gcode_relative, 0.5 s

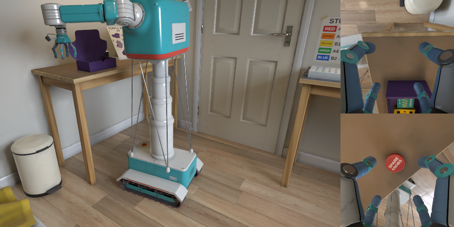R 349 -577 904, 0 -1 -100, -98 18 0, 86, tips 0 -50 123, 49 0 123, 0 49 123, -50 0 123. L 522 235 923, 1 0 -100, 83 56 1, 90, tips 0 51 123, 51 0 123, 0 -52 123, -52 0 123. Base. Camera -653 1260 1133, 39 -84 -38, -91 -42 0

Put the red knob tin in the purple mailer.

T1 G91 G1 X2.4 Y0.9 Z-29.1 A0.1 B0.0 C1.7 S74.9
T1 M100 (thumb) 0.0 6.0 0.0
T1 M100 (index) -7.2 0.0 0.0
T1 M100 (middle) 0.0 -6.6 0.0
T1 M100 (ring) 6.2 0.0 0.0
T2 G91 G1 X0.0 Y0.0 Z0.0 A0.0 B0.0 C0.0 S90.2
